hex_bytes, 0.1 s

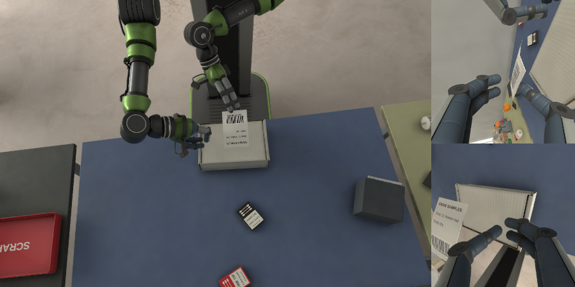R -107 867 361, 44 89 6, -87 45 -21, 4, tips 0 -10 144, 12 11 145, -12 12 145. L -9 799 437, 42 21 -88, -1 97 23, 26, tips 0 32 145, 12 -12 145, -12 -11 145. Base. Camera 1016, -7 92 37, 100 8 0

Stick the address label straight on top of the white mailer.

800800800800800800E8380080080080080080080080080081081F7FD800800800DA08007EF7F48008187F580080F7F6800800800
